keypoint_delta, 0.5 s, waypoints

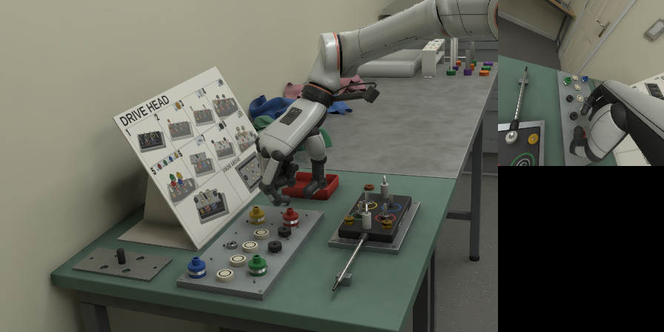R 44 524 1185, 1 100 0, -86 1 -52, 16, tips 24 40 155, 25 93 157, 9 62 105, -14 57 93, -31 56 84. Base. Camera 599, -3 35 94, 100 9 0

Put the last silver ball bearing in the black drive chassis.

R368524450486499510511499495t500500500i500500500m500500499r500500500l500500500 B500500500
